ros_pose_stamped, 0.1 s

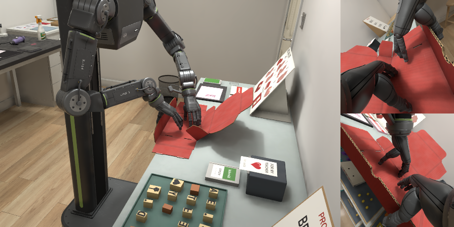R 308 -49 828, 1 0 -100, 96 28 1, 81, tips 12 -5 103, 18 89 104, 4 90 105, -11 90 102, -23 86 87. L 380 30 814, 2 -1 -100, -52 85 -2, 75, tips 12 4 104, 18 -83 105, 3 -83 105, -11 -83 102, -23 -83 88. Base. Camera 589 -1135 1430, -22 87 -44, 96 27 5
right_pose: {position: {x: 0.3082, y: -0.0488, z: 0.8275}, orientation: {x: 0.598, y: 0.802, z: 0.003, w: 0.003}}
right_gripper: {position: 0.0806}
right_thumb: {thumb_x: 0.0122, thumb_y: -0.0052, thumb_z: 0.1034}
right_index: {index_x: 0.0180, index_y: 0.0889, index_z: 0.1043}
right_middle: {middle_x: 0.0036, middle_y: 0.0897, middle_z: 0.1054}
right_ring: {ring_x: -0.0106, ring_y: 0.0898, ring_z: 0.1025}
right_little: {little_x: -0.0230, little_y: 0.0859, little_z: 0.0868}
left_pose: {position: {x: 0.3801, y: 0.0302, z: 0.8141}, orientation: {x: -0.272, y: 0.962, z: -0.008, w: 0.006}}
left_gripper: {position: 0.0747}
left_thumb: {thumb_x: 0.0125, thumb_y: 0.0043, thumb_z: 0.1044}
left_index: {index_x: 0.0178, index_y: -0.0829, index_z: 0.1052}
left_middle: {middle_x: 0.0033, middle_y: -0.0831, middle_z: 0.1054}
left_ring: {ring_x: -0.0107, ring_y: -0.0833, ring_z: 0.1023}
left_little: {little_x: -0.0235, little_y: -0.0832, little_z: 0.0884}
base: {forward: 0.0000, left: 0.0000, turn_left: 0.000}

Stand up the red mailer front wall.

right_pose: {position: {x: 0.3099, y: -0.0495, z: 0.8115}, orientation: {x: 0.598, y: 0.802, z: 0.000, w: 0.000}}
right_gripper: {position: 0.0805}
right_thumb: {thumb_x: 0.0142, thumb_y: -0.0052, thumb_z: 0.1034}
right_index: {index_x: 0.0179, index_y: 0.0887, index_z: 0.1039}
right_middle: {middle_x: 0.0037, middle_y: 0.0899, middle_z: 0.1053}
right_ring: {ring_x: -0.0106, ring_y: 0.0899, ring_z: 0.1025}
right_little: {little_x: -0.0235, little_y: 0.0882, little_z: 0.0852}
left_pose: {position: {x: 0.3789, y: 0.0310, z: 0.8062}, orientation: {x: -0.273, y: 0.962, z: 0.002, w: 0.000}}
left_gripper: {position: 0.0754}
left_thumb: {thumb_x: 0.0154, thumb_y: 0.0031, thumb_z: 0.1045}
left_index: {index_x: 0.0178, index_y: -0.0830, index_z: 0.1052}
left_middle: {middle_x: 0.0033, middle_y: -0.0866, middle_z: 0.1065}
left_ring: {ring_x: -0.0106, ring_y: -0.0835, ring_z: 0.1023}
left_little: {little_x: -0.0233, little_y: -0.0830, little_z: 0.0879}
base: {forward: -0.0001, left: 0.0000, turn_left: 0.000}
